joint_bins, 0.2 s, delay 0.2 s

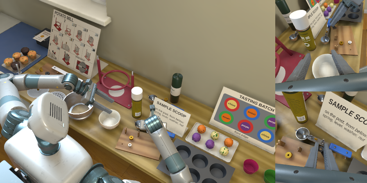R joints 43 27 -47 125 -140 98 35, 591 -76 84, 46 27 -84, 50 -87 0, 17. L joints 48 65 -56 132 -108 47 3, 536 176 141, 40 -65 -64, -85 -53 0, 68. Torso joints 762. Base. Camera -191 -546 1317, 56 41 -72, 60 -80 1

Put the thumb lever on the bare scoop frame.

140 122 116 123 121 141 160 22 127 128 128 128 128 128 128 135 129 128 128 128
